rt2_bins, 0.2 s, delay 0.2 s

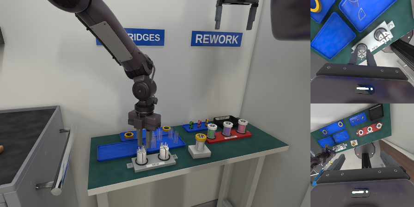R 443 30 496, 0 0 -100, 0 -100 0, 110. L 332 361 80, -3 2 -100, -53 -85 0, 25. Base. Camera -216 367 439, 94 -8 -34, -8 -100 2

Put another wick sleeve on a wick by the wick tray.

0 128 128 128 128 128 128 0 128 128 126 128 128 128 203 128 128 128
